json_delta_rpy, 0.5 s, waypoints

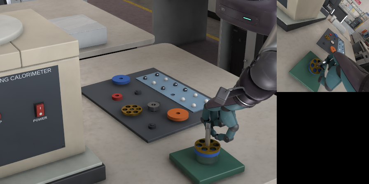R 474 382 76, 0 0 -100, 12 -99 0, 3, tips 18 34 106, 18 57 108, 6 45 63, -10 43 56, -22 42 51. Base. Camera 1063 1104 631, -42 -80 -43, -88 47 -1

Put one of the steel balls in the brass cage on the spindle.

{"arm": {"position": {"x": 0.1, "y": -1.3, "z": -9.1}, "rotation": {"roll": 0.1, "pitch": 0.0, "yaw": 0.1}, "grip": 0.00, "thumb": {"thumb_x": -0.3, "thumb_y": 5.1, "thumb_z": -2.3}, "index": {"index_x": 1.2, "index_y": -6.1, "index_z": -3.7}, "middle": {"middle_x": 0.0, "middle_y": -0.8, "middle_z": 0.5}, "ring": {"ring_x": -0.1, "ring_y": 0.2, "ring_z": -0.1}, "little": {"little_x": 0.7, "little_y": -0.8, "little_z": 0.7}}, "base": {"forward": -0.1, "left": -0.2, "turn_left": 0.0}}
